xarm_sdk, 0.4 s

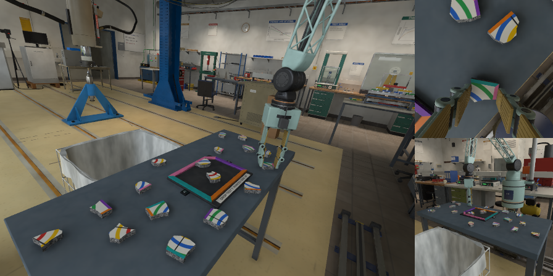R 629 -189 885, 0 0 -100, -82 -57 0, 53. Camera 423 563 1258, 54 -75 -37, -78 -62 9
arm.set_servo_cartesian([628.6, -189.0, 885.2, -180.0, 0.1, -55.5])
arm.set_gripper_position(258)

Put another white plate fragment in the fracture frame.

arm.set_servo_cartesian([628.7, -188.9, 887.7, -180.0, 0.1, -55.5])
arm.set_gripper_position(206)
